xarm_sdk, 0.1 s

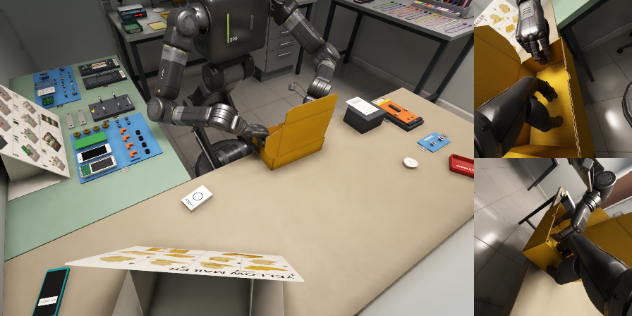R 437 -175 838, 31 11 -94, 12 98 15, 4, tips 15 37 123, 22 56 123, 1 56 124, -10 44 57, -22 42 51. L 455 -31 818, 0 -1 -100, -20 98 -1, 39, tips 14 -18 125, 24 -73 126, 6 -72 125, -10 -40 66, -21 -39 60. Base. Camera 948 -650 1524, -56 40 -73, 58 81 -1
right.set_servo_cartesian([436.6, -175.5, 837.9, 170.7, 17.1, 170.1])
right.set_gripper_position(33)
right.move_thumb(15.0, 37.0, 122.8)
right.move_index(21.6, 55.5, 123.4)
right.move_middle(0.6, 55.9, 124.2)
right.move_ring(-9.9, 43.8, 56.6)
right.move_little(-21.9, 41.6, 51.0)
left.set_servo_cartesian([454.9, -30.7, 818.4, -179.5, -0.1, -168.7])
left.set_gripper_position(348)
left.move_thumb(13.9, -18.2, 124.5)
left.move_index(23.6, -73.1, 125.6)
left.move_middle(6.0, -72.0, 125.4)
left.move_ring(-9.6, -39.9, 66.4)
left.move_little(-21.3, -39.0, 59.6)
base.move(0.0, 0.0, 0.0)

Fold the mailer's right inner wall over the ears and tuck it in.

right.set_servo_cartesian([436.9, -176.5, 842.6, 170.1, 17.1, 169.3])
right.set_gripper_position(0)
right.move_thumb(17.0, 72.0, 103.8)
right.move_index(20.4, 43.9, 118.2)
right.move_middle(4.5, 40.6, 115.0)
right.move_ring(-9.9, 43.0, 56.0)
right.move_little(-21.1, 41.7, 51.5)
left.set_servo_cartesian([452.9, -25.8, 803.1, -181.2, -0.1, -168.6])
left.set_gripper_position(214)
left.move_thumb(15.5, -22.6, 124.5)
left.move_index(23.7, -72.2, 126.4)
left.move_middle(5.9, -73.3, 126.0)
left.move_ring(-9.7, -39.9, 66.4)
left.move_little(-21.1, -39.1, 59.7)
base.move(0.0, -0.1, 0.0)
